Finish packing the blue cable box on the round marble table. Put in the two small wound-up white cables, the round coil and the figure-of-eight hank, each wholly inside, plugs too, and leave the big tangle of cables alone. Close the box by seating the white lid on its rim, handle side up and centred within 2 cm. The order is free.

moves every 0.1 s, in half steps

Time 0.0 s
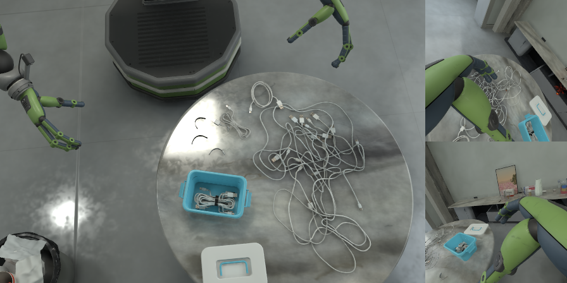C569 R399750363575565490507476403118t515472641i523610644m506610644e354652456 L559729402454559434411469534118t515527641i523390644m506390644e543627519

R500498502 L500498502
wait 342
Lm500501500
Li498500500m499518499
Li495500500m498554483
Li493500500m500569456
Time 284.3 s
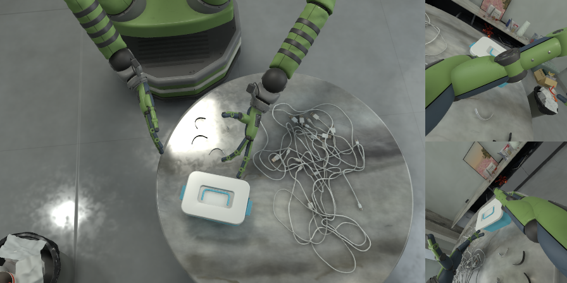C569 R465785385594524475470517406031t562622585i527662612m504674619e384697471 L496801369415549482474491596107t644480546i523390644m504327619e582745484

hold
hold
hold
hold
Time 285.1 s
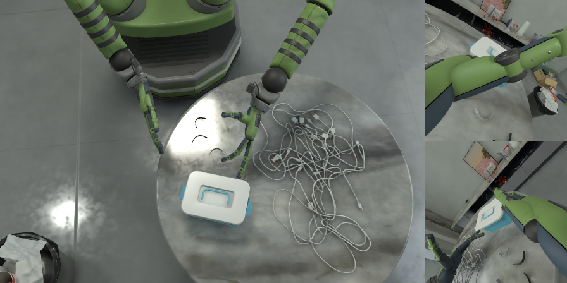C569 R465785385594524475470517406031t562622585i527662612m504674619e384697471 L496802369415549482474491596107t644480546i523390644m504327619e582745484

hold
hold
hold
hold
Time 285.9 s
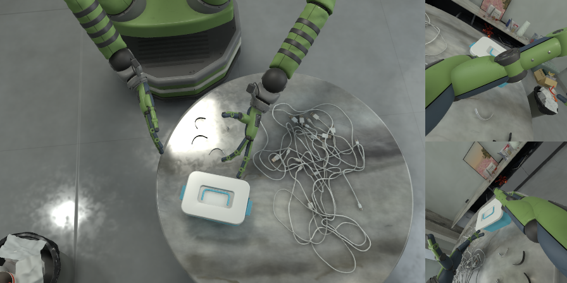C569 R465785385594524475470517406031t562622585i527662612m504674619e384697471 L496802369415549482474491596107t644480546i523390644m504327619e582745484

hold
hold
hold
hold
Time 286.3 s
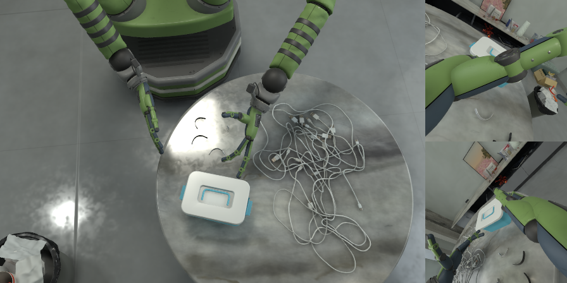C569 R465785385594524475470517406031t562622585i527662612m504674619e384697471 L496802369415549482474491596107t644480546i523390644m504327619e582745484

hold
hold
hold
hold
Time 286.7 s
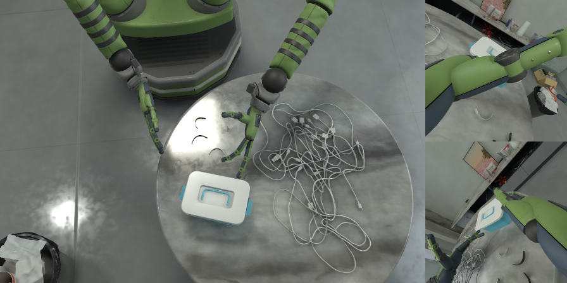C569 R465785385594524475470517406031t562622585i527662612m504674619e384697471 L496801369415549482474491596107t644480546i523390644m504327619e582745484

hold
hold
hold
hold
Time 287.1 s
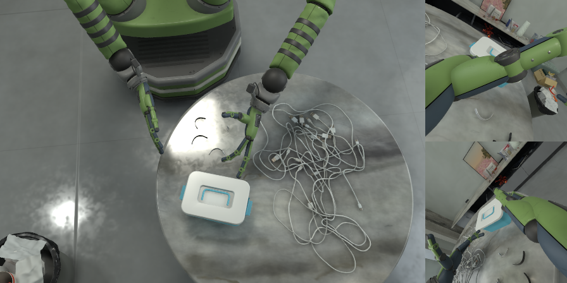C569 R465785385594524475470517406031t562622585i527662612m504674619e384697471 L496802369415549482474491596107t644480546i523390644m504327619e582745484

hold
hold
hold
hold
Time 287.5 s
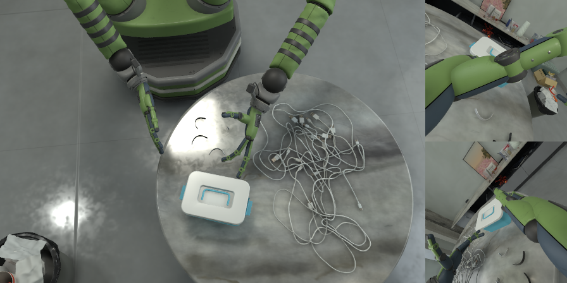C569 R465785385594524475470517406031t562622585i527662612m504674619e384697471 L496802369415549482474491596107t644480546i523390644m504327619e582745484

hold
hold
hold
hold
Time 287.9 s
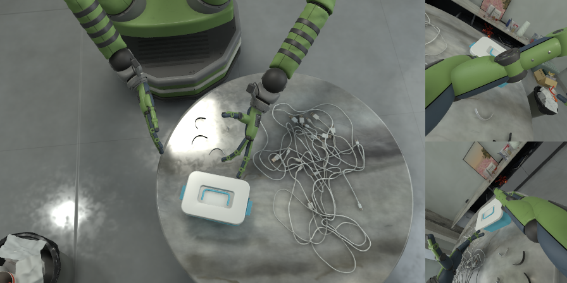C569 R465785385594524475470517406031t562622585i527662612m504674619e384697471 L496802369415549482474491596107t644480546i523390644m504327619e582745484

hold
hold
hold
hold
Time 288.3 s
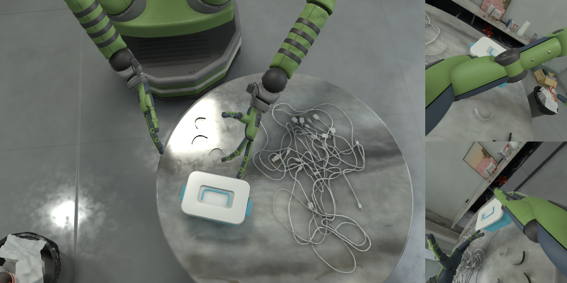C569 R465785385594524475470517406031t562622585i527662612m504674619e384697471 L496802369415549482474491596107t644480546i523390644m504327619e582745484

hold
hold
hold
hold
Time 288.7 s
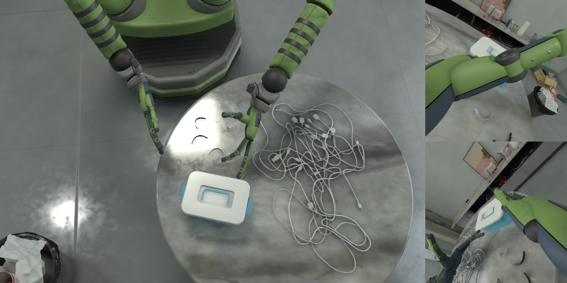C569 R465785385594524475470517406031t562622585i527662612m504674619e384697471 L496802369415549482474491596107t644480546i523390644m504327619e582745484

L500484506502498500500
L498470508504496500500
L494448500512494502500
L488434488520490502500e472454494
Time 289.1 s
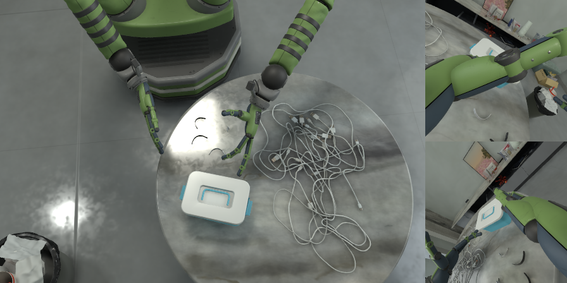C569 R465785385594524475470517406031t562622585i527662612m504674619e384697471 L496797370415549482472487595107t644480546i523390644m504327619e580741485

L478428466522490504500e462460477
L467432446520490504500
L457452425514494502500
L449472409
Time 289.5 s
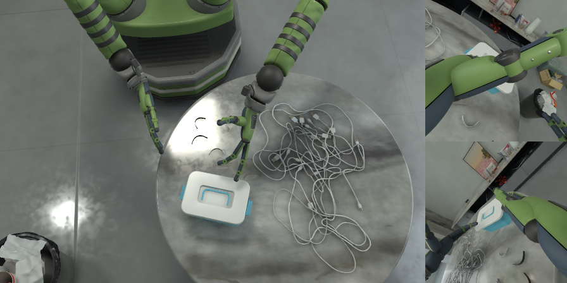C569 R465785385594524475470517406031t562622585i527662612m504674619e384697471 L491788361415550483468476592107t644480546i523390644m504327619e574736480

L445488399504498500500
L443496397
L449506407
L457516423
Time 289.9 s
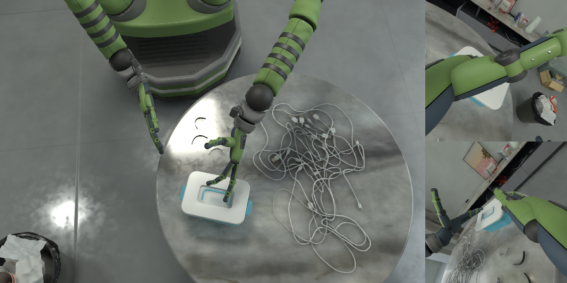C569 R465785385594524475470517406031t562622585i527662612m504674619e384697471 L482787345415550484468475591107t644480546i523390644m504327619e565743465

L471526448
L484528472
L494528488
L498528496
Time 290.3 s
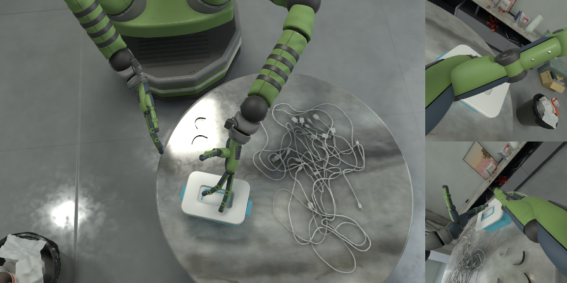C569 R465785385594524475470517406031t562622585i527662612m504674619e384697471 L480792340415550484468475591107t644480546i523390644m504327619e561748459

L500526500
L500524502e498504496
L500520502m497499500
Lm491501502
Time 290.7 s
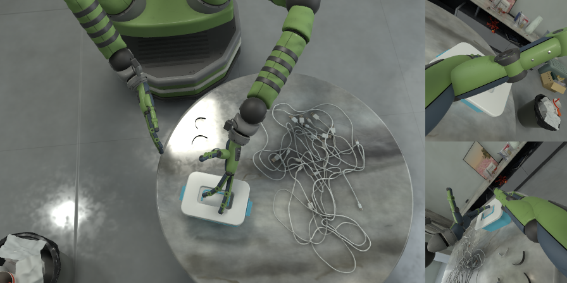C569 R465785385594524475470517406031t562622585i527662612m504674619e384697471 L480795340415550482467478592108t644480546i523390644m510325618e560748459

Lm486502503
Lm486503503
Lm486503503
L500508502m486499497
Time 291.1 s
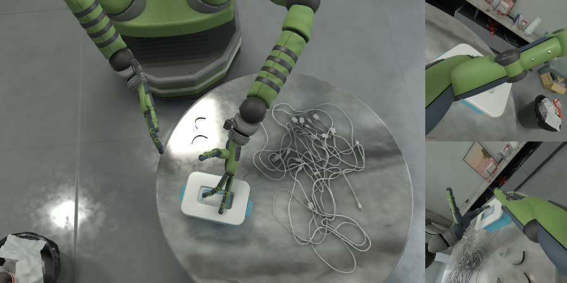C569 R465785385594524475470517406031t562622585i527662612m504674619e384697471 L480795340416551482467479592107t644480546i523390644m508326619e560748459

Lm486497495
Lm486496493
Lm486498495
L504504502m486500498
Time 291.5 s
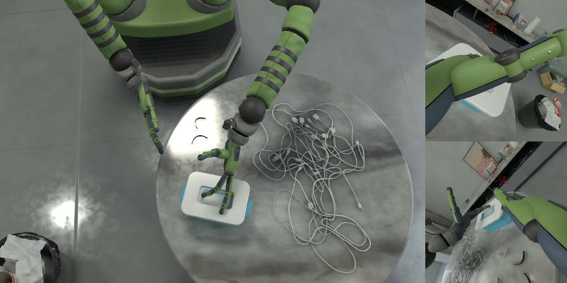C569 R465785385594524475470517406031t562622585i527662612m504674619e384697471 L479795340416551482468480592108t644480546i523390644m506324615e560748459

L504488502m486503502
L504470502m486505507
L504452504m488505507
L508442512m494505507
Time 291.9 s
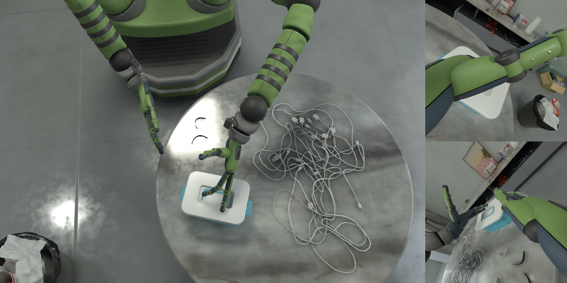C569 R465785385594524475470517406031t562622585i527662612m504674619e384697471 L480791340416551483468477592106t644480546i523390644m493328621e560747459

L525438536m505505505
L543440561m510496496
L561448585m509494494
L571454601m505494494
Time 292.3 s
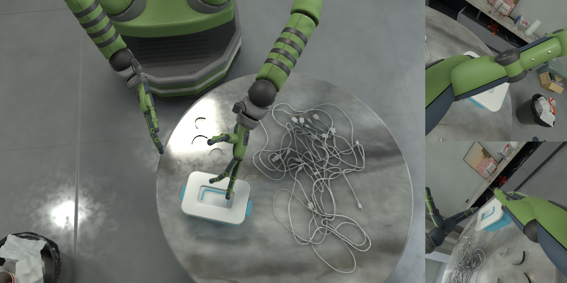C569 R465785385594524475470517406031t562622585i527662612m504674619e384697471 L487782349415550483467476591107t644480546i523390644m503327621e566741467

L578460609m502495493e570456609
L580462613
L580464613m500499499
L578466609m500501502
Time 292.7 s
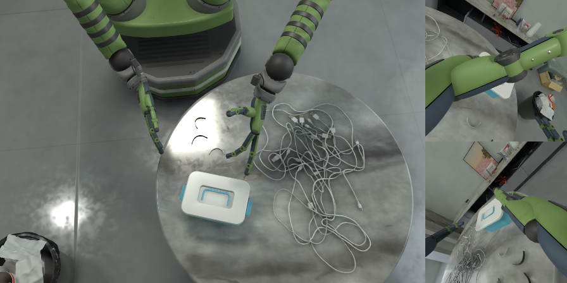C569 R465785385594524475470517406031t562622585i527662612m504674619e384697471 L500776366415550483467476591108t644480546i523390644m504324617e576734485

L567470597
L557474583m500500499
L543478561m500498497
L531484544m500496495
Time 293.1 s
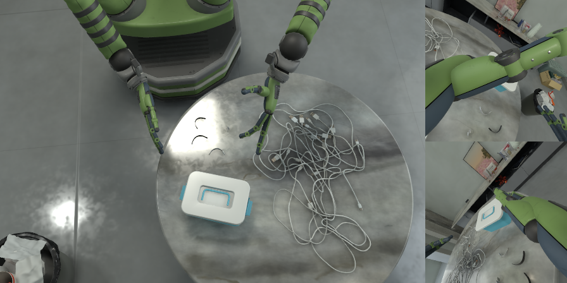C569 R465785385594524475470517406031t562622585i527662612m504674619e384697471 L509772379415550483467476591107t644480546i523390644m504327620e584732500

L516490526
hold
Lm500500499
hold
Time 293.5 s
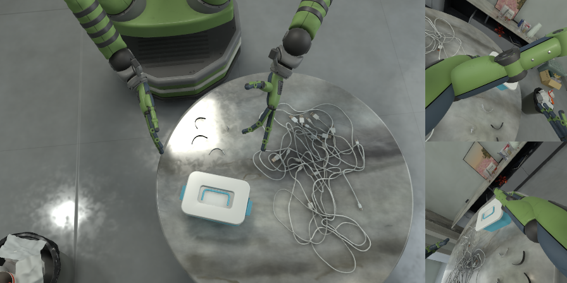C569 R465785385594524475470517406031t562622585i527662612m504674619e384697471 L510771381415550483467476591109t644480546i523390644m504323615e585733503

Lm500502502
Lm500503503
hold
hold
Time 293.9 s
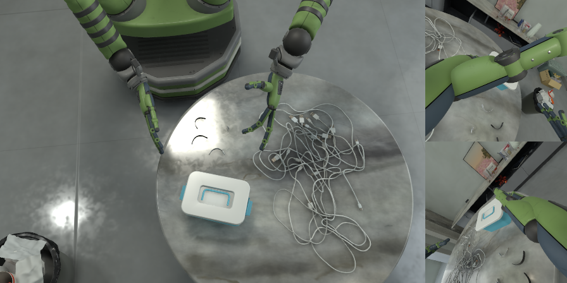C569 R465785385594524475470517406031t562622585i527662612m504674619e384697471 L510771381415550483468476591107t644480546i523390644m504326618e585733503

hold
hold
hold
hold
